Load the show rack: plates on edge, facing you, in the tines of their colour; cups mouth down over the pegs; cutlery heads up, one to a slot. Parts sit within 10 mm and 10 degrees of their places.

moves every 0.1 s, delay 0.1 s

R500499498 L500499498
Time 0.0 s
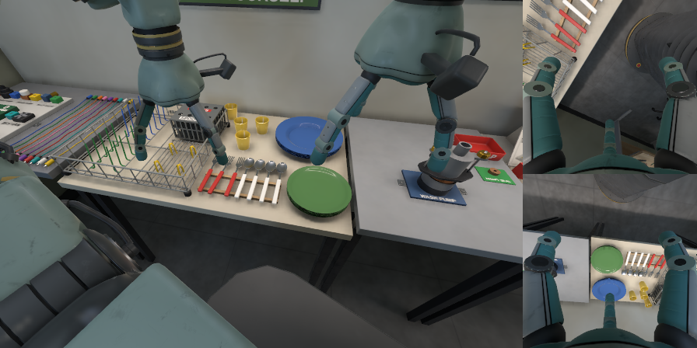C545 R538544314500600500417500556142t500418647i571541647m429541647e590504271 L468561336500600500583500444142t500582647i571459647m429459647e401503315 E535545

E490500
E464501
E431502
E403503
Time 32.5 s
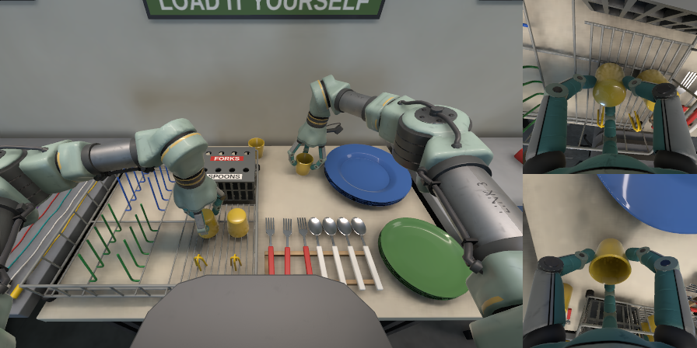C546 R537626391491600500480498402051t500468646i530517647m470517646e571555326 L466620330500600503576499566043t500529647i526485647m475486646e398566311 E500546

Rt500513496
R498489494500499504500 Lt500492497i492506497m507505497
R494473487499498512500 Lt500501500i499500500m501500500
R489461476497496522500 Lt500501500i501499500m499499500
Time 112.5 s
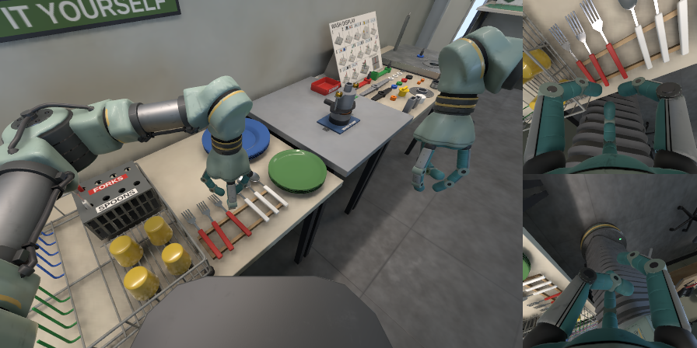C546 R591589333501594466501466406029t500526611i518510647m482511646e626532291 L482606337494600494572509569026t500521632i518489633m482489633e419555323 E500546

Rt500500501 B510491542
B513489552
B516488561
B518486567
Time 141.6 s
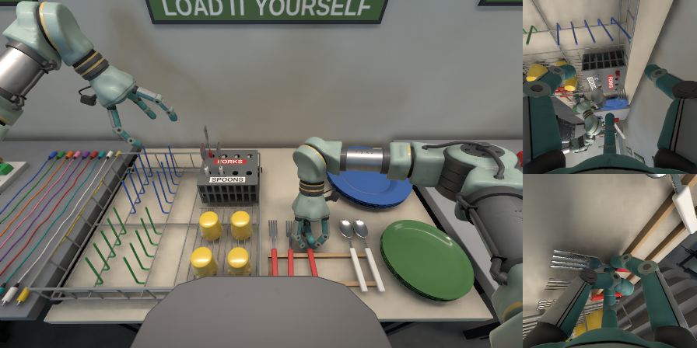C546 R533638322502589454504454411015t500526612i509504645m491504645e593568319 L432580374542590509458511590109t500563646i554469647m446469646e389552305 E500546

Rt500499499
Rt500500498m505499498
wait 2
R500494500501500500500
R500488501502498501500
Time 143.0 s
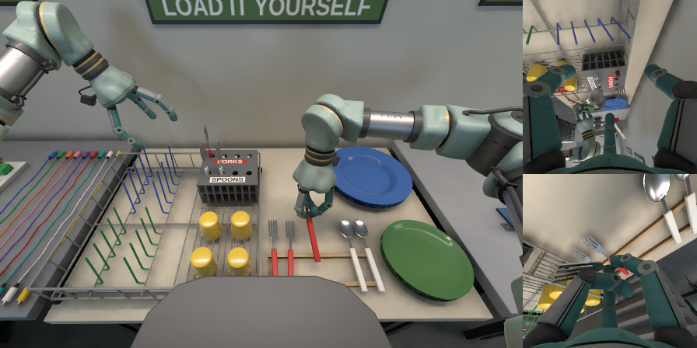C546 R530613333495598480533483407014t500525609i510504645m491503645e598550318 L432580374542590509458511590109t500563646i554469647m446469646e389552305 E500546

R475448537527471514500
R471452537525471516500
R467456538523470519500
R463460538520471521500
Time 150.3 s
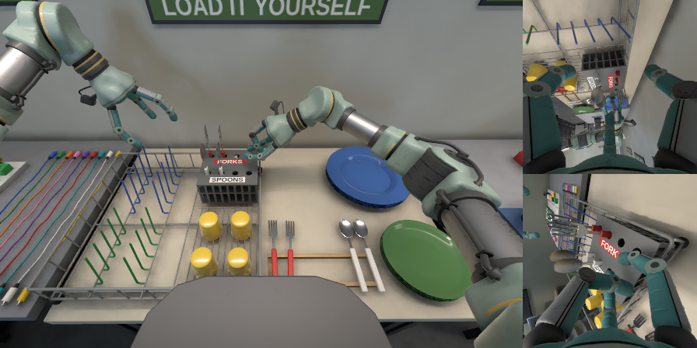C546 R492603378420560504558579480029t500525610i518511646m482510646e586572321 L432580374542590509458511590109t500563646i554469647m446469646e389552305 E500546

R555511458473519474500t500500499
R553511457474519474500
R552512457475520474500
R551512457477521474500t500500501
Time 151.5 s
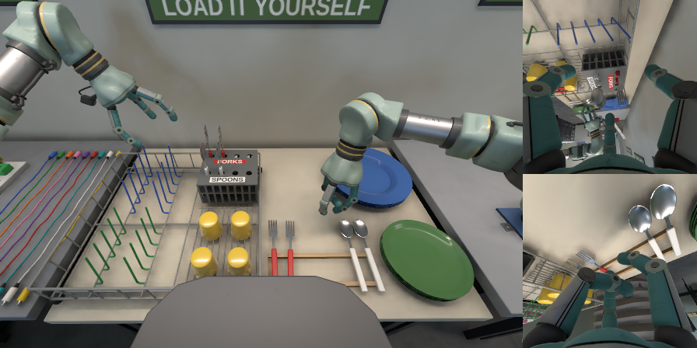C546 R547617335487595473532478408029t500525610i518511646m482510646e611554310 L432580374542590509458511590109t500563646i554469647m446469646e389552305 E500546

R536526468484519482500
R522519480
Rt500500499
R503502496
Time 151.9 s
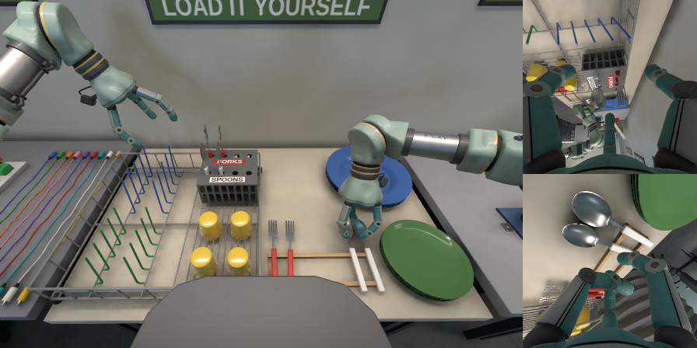C546 R560625323499590457504457410029t500525611i518511646m482510646e615556307 L432580374542590509458511590109t500563646i554469647m446469646e389552305 E500546

hold
Rt500500501
R500499499500500500500t500500501
hold
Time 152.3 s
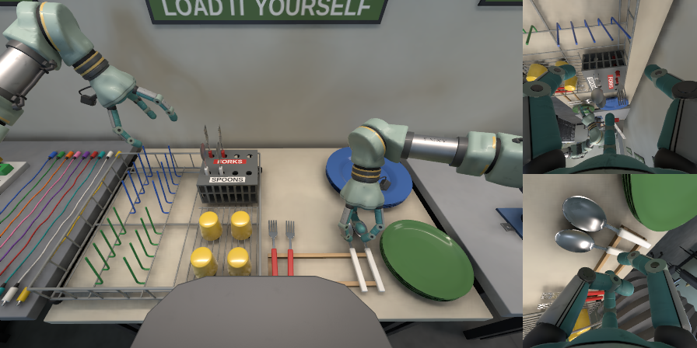C546 R561626323500590456502456410029t500525611i518511646m482510646e615557306 L432580374542590509458511590109t500563646i554469647m446469647e389552305 E500546

hold
Rt500500499
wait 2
Rt500500501
R500499500t500500501
hold
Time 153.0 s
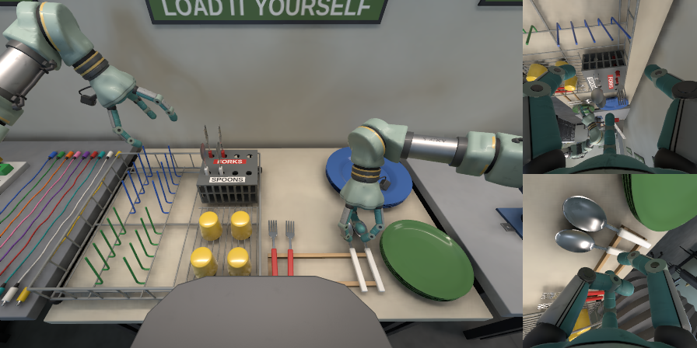C546 R561626323500590456502456410029t500525611i518511646m482510646e615557307 L432580374542590509458511590109t500563646i554469647m446469646e389552305 E500546

hold
R500499499t500500499
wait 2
R500509499
R500519499t500500501
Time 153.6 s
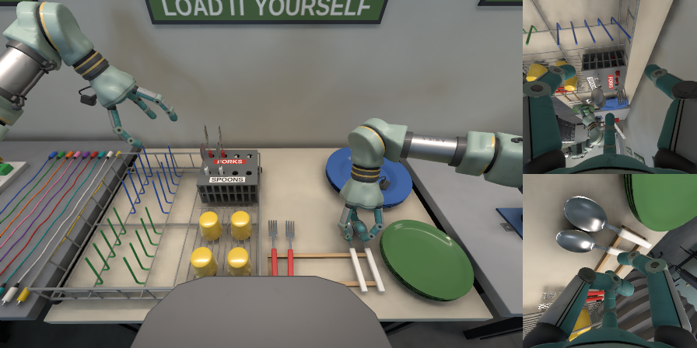C546 R561626323500590456502456410029t500525610i518511646m482510646e615557307 L432580374542590509458511590109t500563646i554469647m446469646e389552305 E500546

R500527498499500499500
R500528498
R500522499t500500499
R500516499
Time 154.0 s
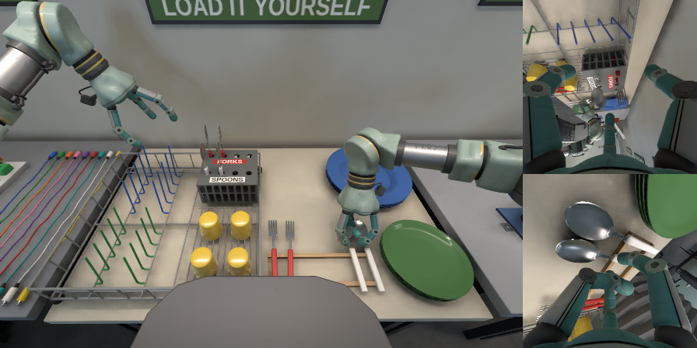C546 R560633323500589455502455411029t500525611i518511646m482510646e614561307 L432580374542590509458511590109t500563646i554469647m446469646e389552305 E500546

R500509499
Rt500500501
hold
hold
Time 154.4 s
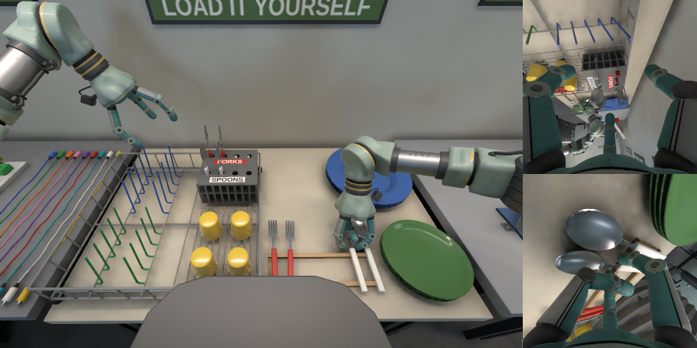C546 R560638323501589455502455411029t500526611i518511646m482510646e613564307 L432580374542590509458511590109t500563646i554469647m446469646e389552305 E500546

hold
Rt500500499
Ri496497500m506497499
Ri495497499
Rt500500501i494497499m506497499
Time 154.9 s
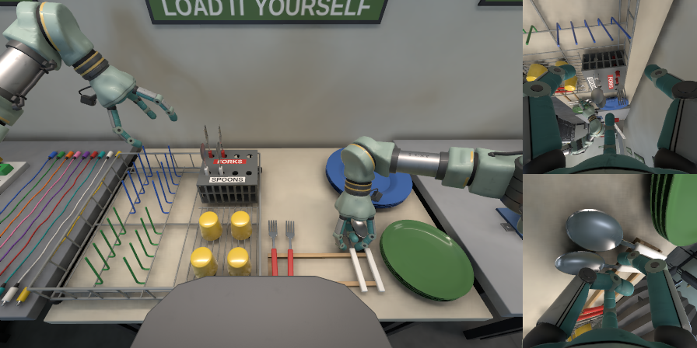C546 R560638323501589455502455411028t500526611i518510646m483509646e613564307 L432580374542590509458511590109t500563646i554469647m446469647e389552305 E500546

Rt500500501i494497498m506497498
Ri494497498m506497498
Ri494496498m506497498
Rt500500499i494496498m506497498
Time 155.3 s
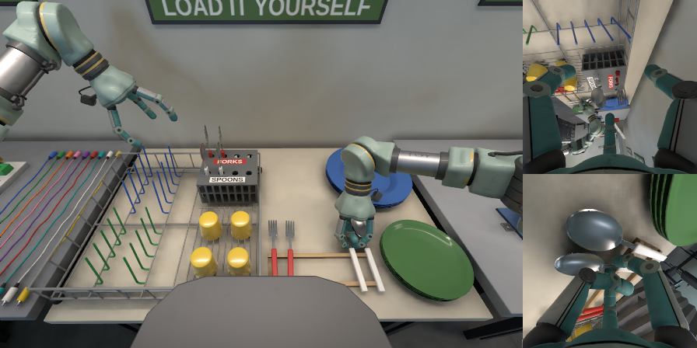C546 R560638323501589455502455411017t500525611i511506645m490506644e613564307 L432580374542590509458511590109t500563646i554469647m446469646e389552305 E500546

Ri493497497m507497497
Rt500500498
Rt500499499
Rm506499497
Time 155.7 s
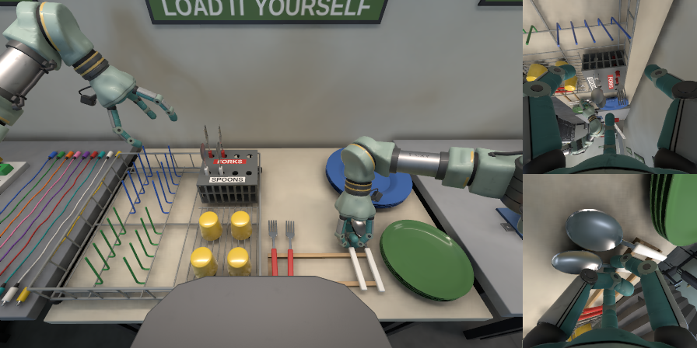C546 R560638323501589455502455411014t500525610i510504645m492503644e613564307 L432580374542590509458511590109t500563646i554469647m446469647e389552305 E500546

Rt500499499
Rt500500498
hold
R500498499
R500495500501500501500
R500488501502499502500
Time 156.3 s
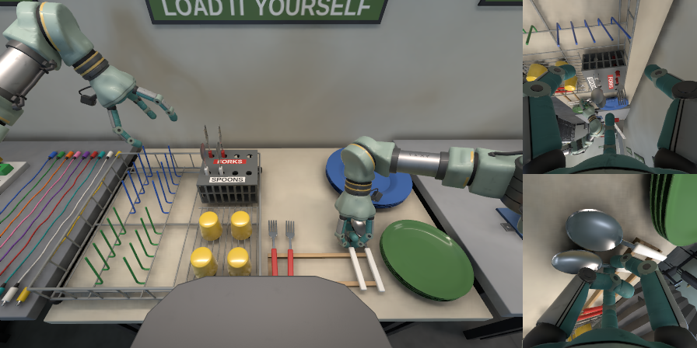C546 R560638323501589455502455411013t500525608i510504645m492503644e613564307 L432580374542590509458511590109t500563646i554469647m446469646e389552305 E500546

R500476503505496504500
R500462506509493506500
R497448511514488508500
R493438517519483509500
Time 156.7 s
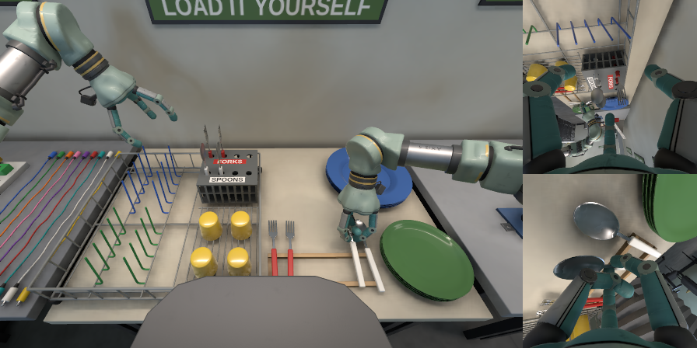C546 R560630324498592461508461408013t500525608i510504645m492503644e615560306 L432580374542590509458511590109t500563646i554469647m446469646e389552305 E500546

R485433523524479510500
R478433527527475510500
R470437530529473510500
R464442532529471510500
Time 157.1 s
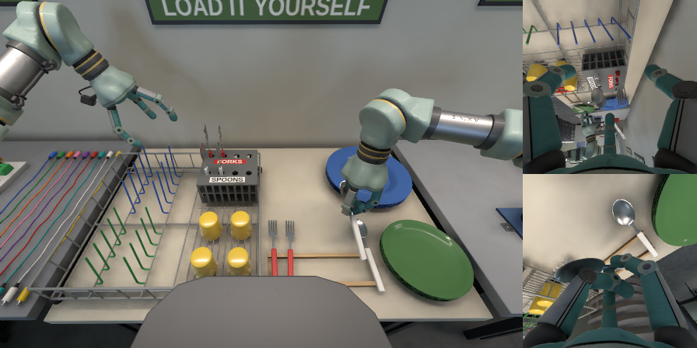C546 R555610333494599485533488406013t500525608i510504645m492503644e618549304 L432580374542590509458511590109t500563646i554469647m446469646e389552305 E500546

R457449533528470511500
R452455534526469513500
R447461534523469516500
R444466535520468520500
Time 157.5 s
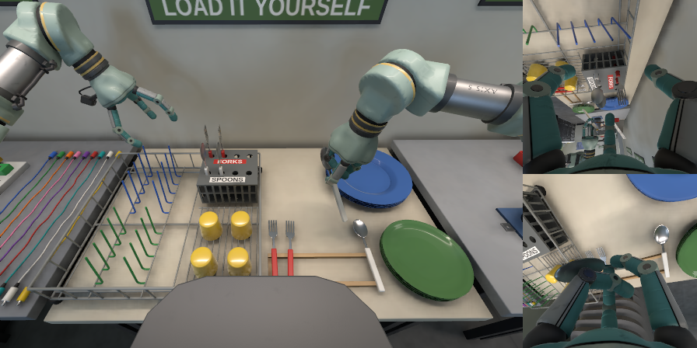C546 R543595343484598509559517421013t500525608i510504645m492503644e615541306 L432580374542590509458511590109t500563646i554469647m446469646e389552306 E500546

R442471534516469524500
R440475534514470527500
R437480534512472530500
R435484533511473532500
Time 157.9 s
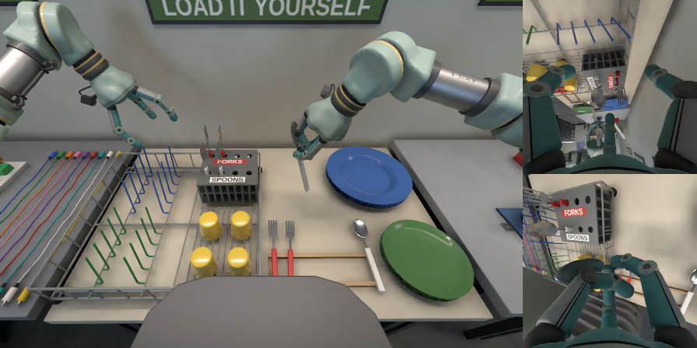C546 R521584356452586517574550455013t500525608i510504645m492503644e610545310 L432580374542590509458511590109t500563646i554469647m446469646e389552305 E500546

R432489533511474532500
R432493531512476531500
R435499527512479528500
R443502522512483524500
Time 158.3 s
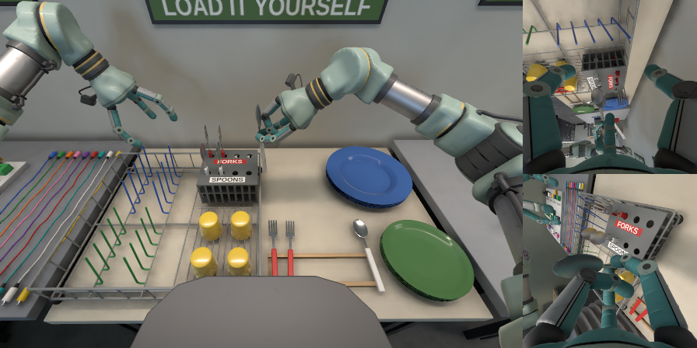C546 R501580365425566508564574479013t500525608i510504645m492503644e598558318 L432580374542590509458511590109t500563646i554469647m446469646e389552305 E500546

R457504516510488517500
R471503510507492512500
R484502504
R493500501502498503500
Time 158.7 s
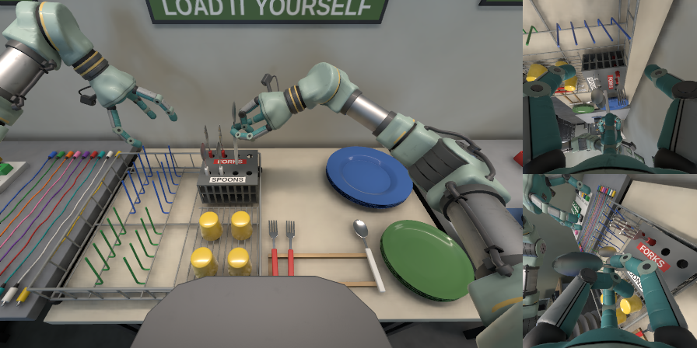C546 R484581372412547500547588498013t500525608i510504645m492503644e585569322 L432580374542590509458511590109t500563646i554469647m446469646e389552305 E500546

hold
hold
hold
hold
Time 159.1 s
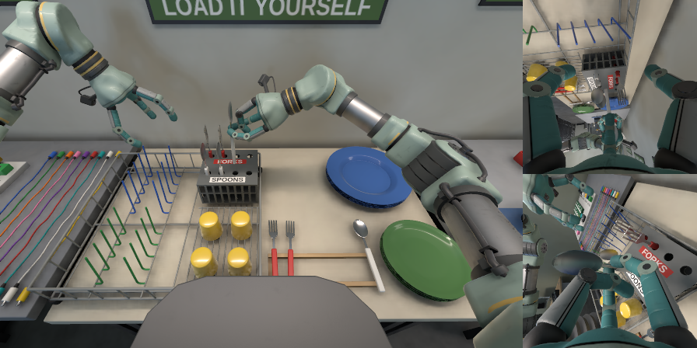C546 R482581372411545500545589499013t500525608i510504645m492503644e582570322 L432580374542590509458511590109t500563646i554469647m446469646e389552305 E500546

hold
hold
R502498498
hold
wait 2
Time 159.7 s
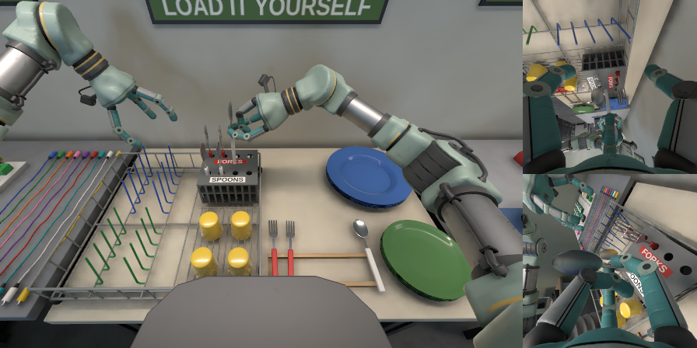C546 R482581372411545500545589499013t500525608i510504645m492503644e583570322 L432580374542590509458511590109t500563646i554469647m446469647e389552305 E500546

R501500496
R502501492
R502503487
R502505483
